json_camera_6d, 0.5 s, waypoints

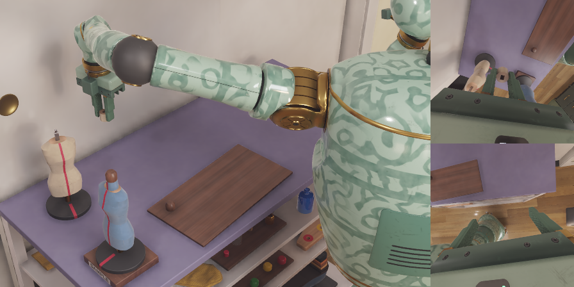R 417 -168 1631, -30 59 75, 62 -47 62, 110. L -268 -73 1591, 0 80 60, 82 34 -46, 25. Base. Camera 1173, 0 -80 -60
{"right": {"position": [0.417, -0.168, 1.631], "rotation": [-0.720, -0.657, 0.222, 0.624, -0.473, 0.622], "gripper": 0.110}, "left": {"position": [-0.268, -0.073, 1.591], "rotation": [0.568, -0.499, 0.655, 0.823, 0.339, -0.455], "gripper": 0.025}, "base": [0.000, 0.000, 0.000]}

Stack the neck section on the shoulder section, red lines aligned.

{"right": {"position": [0.417, -0.168, 1.631], "rotation": [-0.720, -0.658, 0.221, 0.624, -0.473, 0.622], "gripper": 0.110}, "left": {"position": [-0.375, -0.067, 1.560], "rotation": [0.868, -0.297, 0.398, 0.496, 0.527, -0.690], "gripper": 0.022}, "base": [0.000, 0.000, 0.000]}
